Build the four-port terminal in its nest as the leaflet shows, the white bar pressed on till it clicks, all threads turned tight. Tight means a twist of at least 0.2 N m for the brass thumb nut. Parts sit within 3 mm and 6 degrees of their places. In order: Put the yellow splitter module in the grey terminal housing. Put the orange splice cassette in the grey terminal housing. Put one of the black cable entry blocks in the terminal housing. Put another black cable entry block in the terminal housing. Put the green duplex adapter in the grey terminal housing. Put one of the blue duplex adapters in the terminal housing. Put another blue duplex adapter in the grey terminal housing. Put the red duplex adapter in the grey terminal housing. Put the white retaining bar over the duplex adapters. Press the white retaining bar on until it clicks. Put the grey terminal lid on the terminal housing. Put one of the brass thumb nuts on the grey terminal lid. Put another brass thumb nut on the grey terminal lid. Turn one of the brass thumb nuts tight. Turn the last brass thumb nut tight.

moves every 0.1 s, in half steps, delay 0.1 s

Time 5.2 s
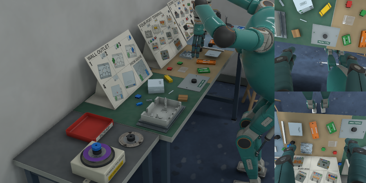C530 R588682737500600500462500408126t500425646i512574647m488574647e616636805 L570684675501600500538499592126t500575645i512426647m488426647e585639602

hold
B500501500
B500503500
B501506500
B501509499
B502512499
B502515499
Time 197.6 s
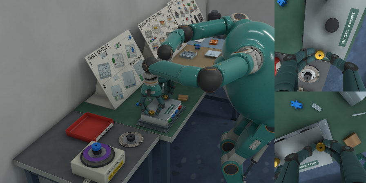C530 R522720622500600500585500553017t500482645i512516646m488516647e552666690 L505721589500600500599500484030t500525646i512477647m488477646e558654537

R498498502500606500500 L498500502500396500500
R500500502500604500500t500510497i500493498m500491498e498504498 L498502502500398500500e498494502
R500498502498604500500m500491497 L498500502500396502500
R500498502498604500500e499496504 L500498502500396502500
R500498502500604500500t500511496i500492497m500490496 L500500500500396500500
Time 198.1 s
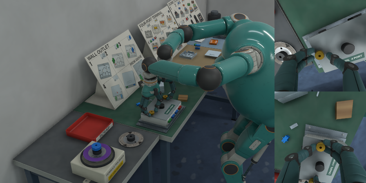C530 R522720623500600500595500467017t500482646i512515647m488516647e552667691 L505721589500600500575500566030t500525646i512477647m488477646e558653538

R500500502500604500500 L498502500500396500500
R502500502500604500500 L498502500500396500500
R502498502500604500500 L498498500500396502500
R502500502498604500500e498498502 L500498500500396502500
R502500500498604502500 L500500500502398500500
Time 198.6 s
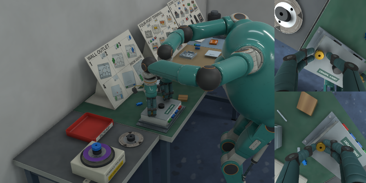C530 R522720623500600500525500403017t500482646i512515646m488516647e552668691 L504721589500600500486500599030t500525646i512477647m488477646e558653538

R500498500500604500500 L498500500502396500500
R500498500500604500500 L498502498500396500500e498494500
R502498500498604500500 L500500498500396500500
R502498500498604500500t500510496i500493498m500491497 L500498500500396502500
R502500500498604500500t500509497i500494498m500492497e496500501 L500502500500396500500
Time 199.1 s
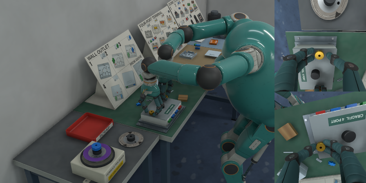C530 R523720623500600500433500426017t500482646i512515646m488516647e552668691 L504721589500600500410500543030t500525646i512477647m488477646e558652538

R502498500500604500500i500493498m500491497e498496502 L500500498500396500500e500496502
R502498500500604500500t500510496i500492497m500490496 L502498498500396500500
R502498498500604500500i500491497 L500496498500398502500
R502500498498604500500 L502502498500396500500
R500498498498604500500t500510496e500500500 L502500500500396500500
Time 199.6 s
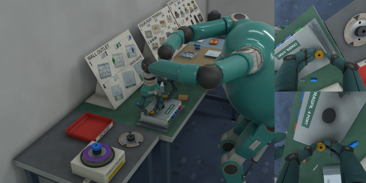C530 R523720622500600500401500515017t500482645i512516647m488516647e552669690 L504721589500600500414500448030t500525646i512477647m488477646e558652538

R500498500500604500500 L502500500500396500500
R500498500500604500500t500509496i500493497m500491497 L502500500500396500500e502494502
R500498498498604502500t500508497i500494498m500492498 L502500500500396502500
R500498500498604502500t500509496i500493497m500491497 L502500500500396502500
R500502500500604500500t500508497i500495498m500493497 L504502499502396500500
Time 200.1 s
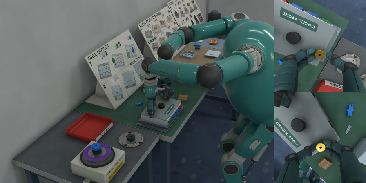C530 R522720622500600500458500591017t500482645i512515647m488516647e553669690 L504721589499600500496500400030t500525646i512477647m488477646e559651538

R500498500500580500500t500509497i500494498m500492497 L500498500502420500500
R500498500500538500500t500508498i500495499m500493498 L500500500500462500500
Rt500508497i500495498e496494502
Le502494502
R500498500500500500500i500494498
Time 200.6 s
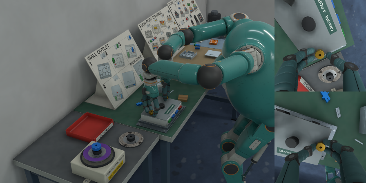C530 R522720622500600500513500599017t500482646i512516647m488516647e553670689 L505721589500600500550500414030t500525646i512477647m488477646e559652538

hold
hold
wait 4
Rt500504499i500497499m500496499 Lt500494499i500505500m500505500
Rt500501500i500500501m500499500
Rt500498500i500502500m500502500 Lt500494499i500505500
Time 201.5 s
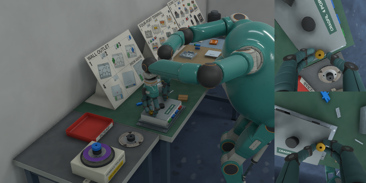C530 R522720622500600500513500599017t500482645i512516647m488516647e552670690 L505721589500600500550500413029t500524646i512478647m488478646e559650538

Rt500497500i500503500m500503500 L500502500t500495500i500505500m500505500
Rt500496499i500504499m500504499 Lt500501500i500505500m500505500
Rt500495500i500506500m500506500 Lt500501500i500501500
Rt500497500i500505500m500504500 Lt500497499i500502499m500501500
Ri500503500 Lt500491498i500505498m500503499
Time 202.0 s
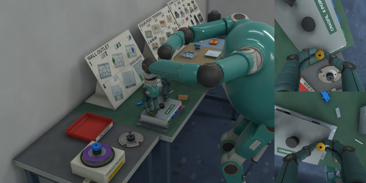C530 R522720622500600500513500599026t500477645i512520647m488521647e552670690 L505721589500600500550500413020t500520646i512483647m488484647e559651538

L502500500t500488496i500508497m500505498
Lt500488496m500507497
R500500500500476500500 L500500502500524500500i500510497m500508497
R502500500500434500500 L500500502500566500500
R502498500500406500500 L500500502500594500500t500491497i500508498m500506498
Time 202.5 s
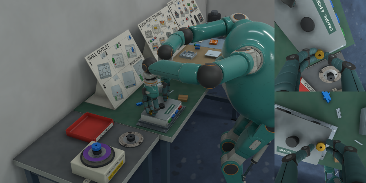C530 R522720622500600500506500600030t500476646i512523647m488523647e552670690 L505721588500600500544500410016t500517645i512483647m488484646e559651538

R502498500500398500500 L498500502500602498500t500489496i500508497
R502500500502398500500e500492502 L498500502500604498500i500509497m500507498
R500500502502396500500 L498500500500604500500
R500500502502396500500 L498500500500604500500
R502500502500396498500 L498500502500604500500e498498502
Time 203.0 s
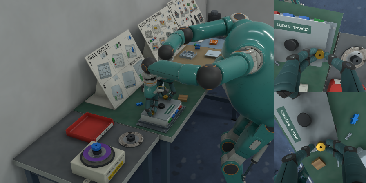C530 R523720622500600500423500564030t500476646i512523647m488523647e552669690 L504722589500600500453500412016t500518645i512483647m488485646e558652538

R500500502500396498500 L498500502500604500500
R498500502502396500500 L498500502500604500500
R500500502502396500500e500492502 L500500502498604500500
R500500500500396500500 L500500502500604500500
R498500502500396500500 L500500502500604500500
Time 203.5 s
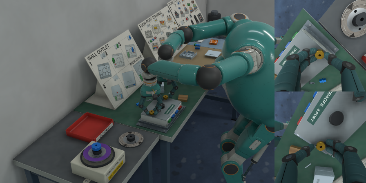C530 R523720623500600500404500471030t500476646i512523647m488523647e552668691 L504722589500600500400500490016t500517645i512483647m488485646e558652538

R498502502502398500500 L500500502500604500500
R498500502502398500500 L500500502500604500500e500498502
R498500500502396500500 L500500502500604500500
R498500500500396500500 L500500502500604500500
R498500500500396500500e498492500 L500500500500604500500
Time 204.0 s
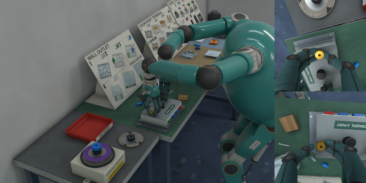C530 R522720623500600500472500404030t500476646i512523647m488523647e552668691 L505722590500600500437500578016t500517645i512483647m488484647e558653538

R498500500502396500500 L500500500500604500500
R498500500502396500500 L500500500500604500500
R498500498502396500500 L500500500500604500500e500498500
R498500498502396500500 L500500502500602500500
R500500498502396500500 L500500502500604500500
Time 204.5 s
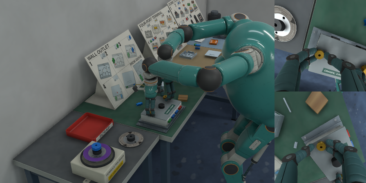C530 R522720623500600500564500423030t500476646i512523647m488523647e552667691 L505722589500600500530500595016t500517645i512483647m488484647e558653538

R500500500500396498500 L500500500500604500500
R500500500500396498500 L500500500500604500500e500498500
R498500498502396500500 L500500500500604500500
R500500498502396502500e500492498 L500500502500604500500
R502500498500396500500 L500500502500604500500
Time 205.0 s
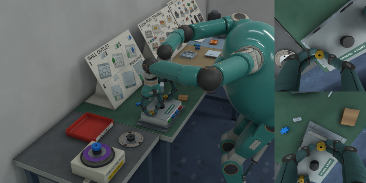C530 R522720622500600500599500511030t500476646i512523647m488523647e552667690 L505722589500600500596500528016t500517645i512483647m488484647e559654537

R500500500500398500500 L500500502500604498500
R500498500502396500500 L498500502500604498500e496496501
R502500500502420500500 L500500502500582500500
R502500500500462500500 L500500502500540500500
hold
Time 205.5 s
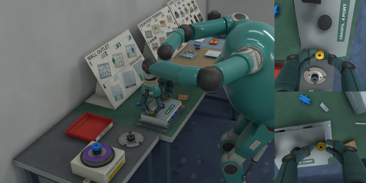C530 R522719622500600500552500586030t500476646i512523647m488523647e552666690 L505722589500600500581500441016t500517645i512483647m488484647e559654537

hold
hold
R500500500500500500500t500505500i500494500m500494500 Lt500495498i500505498m500504498
Lt500501500i500501500m500501500
Rt500505500m500494500 Lt500502500i500498500m500498500
Rt500505500i500494500m500494500 Lt500502500i500497500m500497500
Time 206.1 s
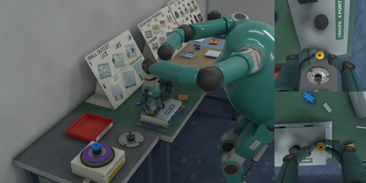C530 R522720622500600500548500588024t500479646i512519647m488520647e552666690 L505722589500600500578500437017t500518645i512483647m488484647e558654537

Rt500505500i500494500m500499499 Lt500503500i500496500m500496500
Rt500501500i500499500m500497499 Lt500504500i500495500m500494500
Rt500505498i500497498m500494498 Lt500504500
Rt500508496i500494497m500491497 Lt500502500m500497500
hold
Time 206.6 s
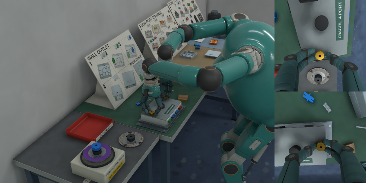C530 R522720622500600500548500588019t500481646i512517647m488518647e552666690 L505722589500600500578500437029t500524646i512478647m488477647e558654537

Rt500508497
R498500500500524500500i500494498 L500500500500476500500
R498500500498566500500t500508497 L500498500500434500500
R498500502498594500500i500494498m500491497e498496502 L500498502500406502500
R498500502498602500500 L500500502500398502500
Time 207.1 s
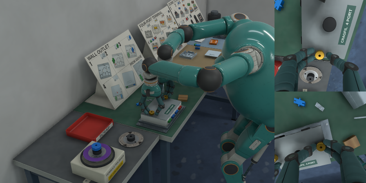C530 R522720622500600500574500568017t500482645i512516646m488517647e552667690 L505721589500600500594500466030t500524646i512477647m488477647e558654537

R498500502500604500500 L500500502500396500500
R498500502500604500500m500492498 L500500502500396500500
R498500502498604500500e498498502 L500500502500396500500e500494502
R500500502498604500500 L500500502500396502500
R500500502500604500500t500509497i500493498m500491497 L498500502500396502500
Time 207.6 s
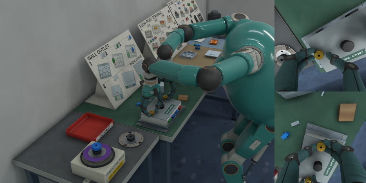C530 R522720623500600500597500476017t500482645i512516646m488517647e552666691 L505721590500600500580500559030t500524646i512477647m488477647e558654538

R500500502500604500500t500508497i500494498m500492497 L498502500502396500500
R500500502498604500500 L498500500502396500500
R500500502498604500500e498498502 L498500500500396500500
R500500502500604500500 L498500500500396500500
R500500500500604500500m500491497e499500496 L498500500500396500500e500492502
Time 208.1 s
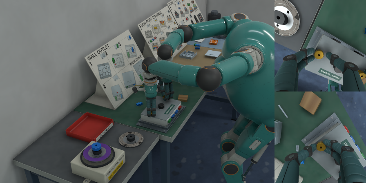C530 R522720623500600500534500406017t500482645i512516646m488517647e552667691 L505721590500600500494500600030t500524646i512477647m488477647e558654538

R500500500500604500500t500509497i500493498m500490497 L498502500500398500500
R502500502498604500500t500510497i500492498 L498500500500398502500
R502500500498604502500t500511496i500492497m500490497e498500502 L498500498500396502500
R500500500500604500500 L500500498500396500500
R500500500500604500500 L500500498500396500500
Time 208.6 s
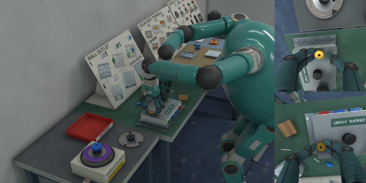C530 R523720623500600500433500426017t500483645i512516646m488517647e552668691 L504722589500600500409500542030t500524646i512477647m488477647e558653538

R500500500500604500500t500509497 L500500498500396500500e500496500
R500500500498604500500t500511496 L500500500500396500500
R500500500498606500500 L500500500500396500500
R500500500498606500500e496502501 L502502500500396500500
R500500498500604500500e498496502 L500498498500396502500e504492499
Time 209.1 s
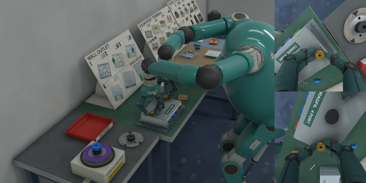C530 R523720622500600500400500506017t500482645i512515646m488517647e553669690 L504722589500600500410500457030t500524646i512477647m488477647e558652538

R500500498500604500500 L502500498500396502500
R500500500500604500500 L500498500502396502500
R500500500498604500500t500509496i500494498m500491497 L502500500502396500500
R500500498498604502500t500508497m500492497 L502500500500396500500
R500500498500604502500i500495499m500493498e504500498 L502500500500396500500
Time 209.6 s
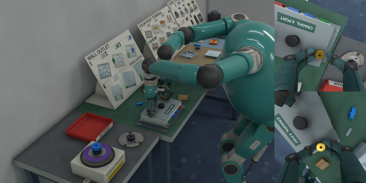C530 R522720622500600500450500586017t500482645i512515646m488517647e552669690 L505721589500600500487500401030t500524646i512477647m488477647e559652538

R500500500500604500500t500509497i500494498m500492497 L502500500500396500500
R500500500498580500500t500508497i500495498 L502500500500420500500
R500500500498538500500 L500502500500462500500
hold
Rm500493498
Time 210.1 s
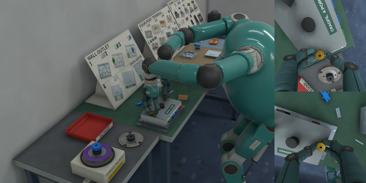C530 R522720622500600500513500599017t500482645i512516646m488517647e553670690 L505722589500600500551500414030t500524646i512477647m488477647e558651538

hold
Rt500504499i500497499m500496499 Lt500495500i500506500m500505500
Rt500499500i500499500m500499500
Rt500498500i500501500m500501500 Lt500495500m500506500
Rt500497500i500503500m500503500 Lt500495500i500506500m500506500
Rt500497500i500504500m500504500 Lt500500499i500506500m500506500
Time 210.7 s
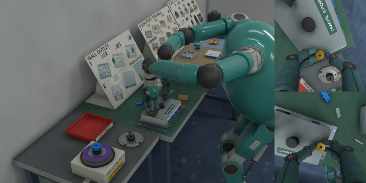C530 R522720622500600500513500599020t500480646i512517647m488518647e552670690 L505722589500600500550500414021t500520646i512482647m488482647e558651538

Rt500496500i500506500m500506500 Lt500498499i500501499m500501499
Ri500505500m500504499 Lt500494498i500504498m500503498
Lt500489496i500506497m500505497
Lt500487495i500508497m500508497
Lt500488496i500508497
R500500500502476500500 L500498500500522500500
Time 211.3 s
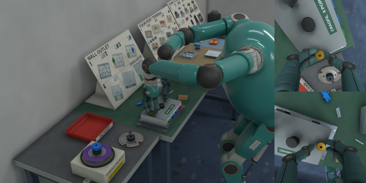C530 R522720622500600500513500599030t500476646i512523647m488523646e553670690 L505722589500600500550500414017t500518645i512484647m488484646e558651538

R500500500502432500500 L500498500502564500500
R502498500500402500500e499492504 L500498500502594500500i500509497e502496500
R502498502500392500500 L498498500500604500500
R501500504502390500500 L498496500498604500500
R502502502502390500500 L498498500498604500500
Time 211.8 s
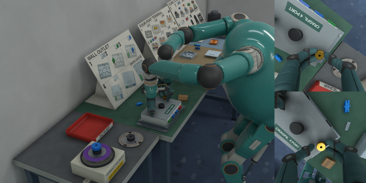C530 R522720622500600500451500587030t500476646i512523647m488523646e552669690 L505721589500600501491501400017t500518645i512484647m488484646e559651538

R502500502502392500500 L498498500500604500500
R500500502502392500500e498492502 L498500500500604498500
R500500502502392498500 L498498502500604498500e498498502
R500500502500392498500 L500498502500604500500
R500500502500390500500 L500498502500604500500
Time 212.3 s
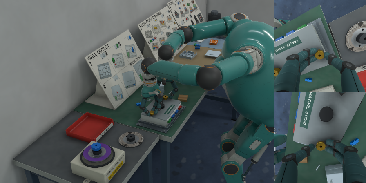C530 R523720623500600500400500492031t500476646i512523647m488523646e552668691 L504721589501600500408501461017t500518645i512484647m488484646e558652538

R498500502500390500500 L500500502500604500500
R498500500502392500500 L500498502500604500500
R498500500502392500500e500490500 L500498502500604500500e500496502
R498500500502390500500 L502498502500604500500
R498498502502390500500 L502498502500606500500
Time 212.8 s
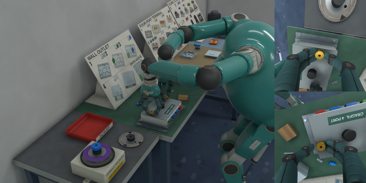C530 R522720623500600500456500410031t500476646i512523647m488523646e552667691 L504722589501600500417500555017t500518645i512484647m488484646e558652538

R500500500500392500500 L502498502498606500500
R498500500500392500500 L502498502498604500500
R498500500502392500500 L502500500500602500500
R498500500502390500500e501492496 L502500500500604498500e502496500
R500500498502390500500 L502498500500604498500
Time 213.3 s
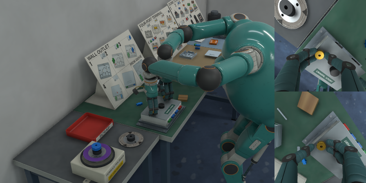C530 R522720623500600500555500416031t500476646i512523647m488523646e552667691 L505722589500600500501500600017t500518645i512484647m488484646e558653538

R500500498502392500500 L502498500500604500500
R500502498502392500500 L502500500500604500500
R500500498500392500500 L502498500500604500500
R500500500500416500500 L502498498500604500500
R500500500500458500500 L500498498500604500500e502498498
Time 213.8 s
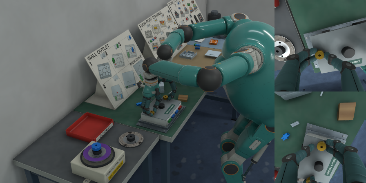C530 R522720622500600500600500494031t500476646i512523647m488523646e552667691 L505722589500600500578500562017t500518645i512484647m488484646e558654537

L500498498498604500500
L500498498498604500500
R500500500 L500500498500604498500
L500498498500604498500e500500498
L500498500500580500500
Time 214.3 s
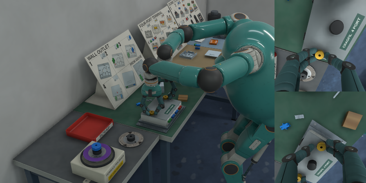C530 R522720622500600500599500512031t500476646i512523647m488523646e552667690 L505722589500600500595500469017t500518645i512484647m488484646e559654537

L500498500500540500500
hold
hold
hold
hold
L500496500
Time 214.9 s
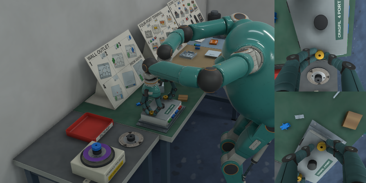C530 R522720622500600500599500512031t500476646i512523647m488523646e552667690 L505722589500600500578500437017t500518645i512484647m488484646e559654537

hold
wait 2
Rt500505500i500495500m500496500 Lt500495498i500505498m500504499
Lt500501500i500501500m500501500
Rt500505500i500495500m500496500 Lt500502500i500498500m500498500
Rt500505500i500495500m500496500 Lt500502500i500497500m500497500
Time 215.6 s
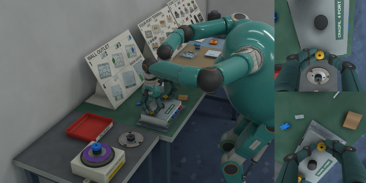C530 R522720622500600500599500512023t500480646i512520647m488521646e552667691 L505722589500600500578500437019t500519646i512483647m488483647e559654537

Rt500505500i500495500m500496500 Lt500503500i500496500m500496500
Rt500505500i500499500m500501500 Lt500504500i500495500m500495500
Rt500506497i500494498m500495498
Rt500520490i500484493m500485494
Rt500530482i500474488m500474489
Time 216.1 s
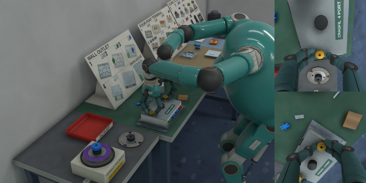C530 R522720622500600500599500512018t500484646i512518647m488519646e552667691 L505721589500600500578500437029t500524646i512478647m488478647e559654537

Rt500533479i500472486m500473487
R502498500500524500500t500532480m500473488e500492500 L500500502500476500500
R502498502500566500500 L502500502500436500500
R502498502500594500500 L502498502500410500500
R502498502500602500500 L500500500500400502500e500494500
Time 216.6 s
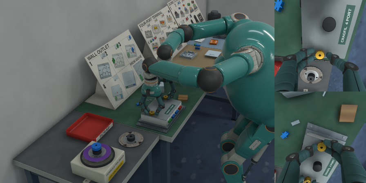C530 R522720623500600500595500470015t500485644i512516646m488518646e552667691 L505721589500600500596500473030t500524646i512477647m488477647e559654537

R502498500500602500500 L500500502500398502500
R502498500500602500500e500498502 L500500502500398500500
R502500502498604500500 L500502500500400500500
R502498500498604502500 L500500500500400500500e498494500
R502498500500604500500 L498498502500398502500
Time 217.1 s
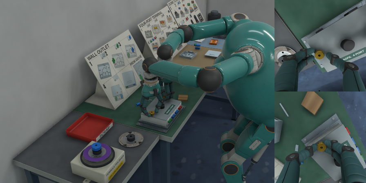C530 R522720623500600500538500408014t500485644i512516646m488518646e552667691 L505721589500600500583500556030t500524646i512477647m488477647e558654537

R502500500500604500500 L498498502500398502500
R502500500500604500500e498500502 L500502500502398500500
R500498500498602500500 L498500500502400500500
R500498500498602500500 L498500500500400500500e496494502
R500498500500604500500 L498498500500400500500
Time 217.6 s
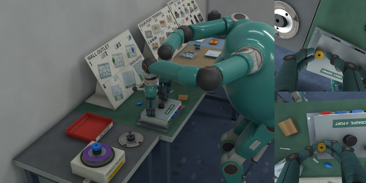C530 R523720623501600499445500417014t500485644i512516646m488518646e552668691 L505721589500600500502500600030t500524646i512477647m488477647e558654538

R500498500500604500500 L498500500500400500500
R500500500500604500500 L500504500500398500500
R500500500500604500500e498498500 L498500500500398502500
R500500500500604500500 L500498498500400500500e500494500
R498498500498604502500 L500498498500400500500
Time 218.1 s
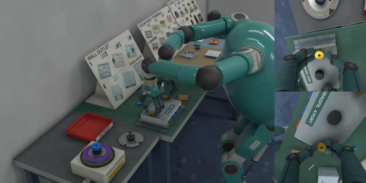C530 R523720622500600500400500510014t500485644i512516646m488518646e552668691 L504721589501600500414501551030t500524646i512477647m488477647e558653538

R498498500498602502500 L498498500500398502500
R500500502500588500500 L502504500500398500500
R500498502500562498500 L500498500500400500500
R500498502500544500500 L500500498500422500500
R500498502500538500500 L500500500500462500500
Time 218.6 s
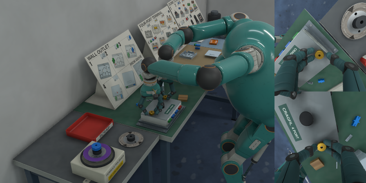C530 R523720622500600500428500569015t500485644i512516646m488518646e553669690 L504721589500600500405500469030t500524646i512477647m488477647e558652538

R500498502500532500500
R500498502500522500500
R501498504500514500500
R501498504500514500500
R500498502500514500500
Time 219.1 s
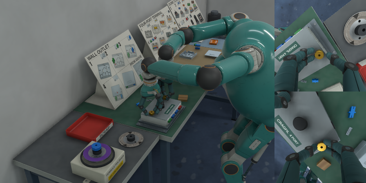C530 R523720622499600500445500584015t500485644i512516646m488518646e553670690 L504721589501600500408500461030t500524646i512477647m488477647e558652538

R500498502500512500500
R501498504500512500500
R501498504500514500500
R500500500500498500500
hold
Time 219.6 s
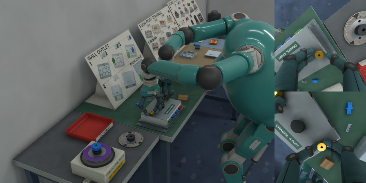C530 R523720622499600500454500589014t500485644i512516646m488518646e553670690 L504721589501600500408500461030t500524646i512477647m488477647e558652538

Rt500531482m500473487
R500500500500502500500
hold
Rt500527485i500476489m500476489 Lt500497500i500503500m500503500
Rt500512495i500490496m500490496 Lt500494500i500506500m500505500
Rt500499500i500501500m500501500 Lm500505500
Rt500498500i500502500m500502500 Lt500494500i500506500m500505500
Rt500497500i500503500m500502500 Lt500494500i500506500m500505500
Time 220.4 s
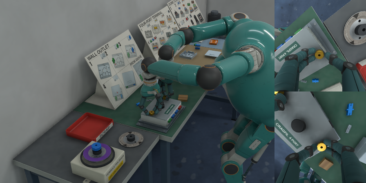C530 R523720622499600500451499587017t500484644i512517646m488519646e553670690 L504721589501600500408500461022t500520646i512481647m488480647e558652538

Rt500497500i500503500m500503500 Lt500496499i500504499m500503499
Rt500493500i500506500m500506500 Lt500483492i500514494m500513495
Rt500493500i500506500m500506500 Lt500471483i500523488m500523489
Rm500503500 Lt500466478i500527486m500528486
Rt500497500i500502500 Lt500467480
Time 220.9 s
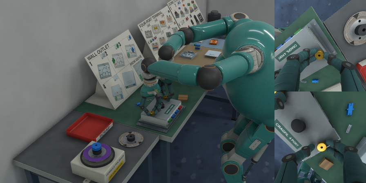C530 R523720622499600500452500588033t500475645i512525646m488526646e553670690 L504721589501600500408500461014t500515645i512485646m488483646e558653538

R500498502t500499501 L500498502500502500500t500471484i500523490m500525489
R500484502t500499501 L500498502500536500500t500476488i500519492m500521491
R500464500 L500500502500578500500t500475487i500520492m500522491
R505448507500494500500 L501500504500598500500t500473486i500521491m500523490
R511442521500488500500 L501500504500604500500t500472484i500523490m500524489
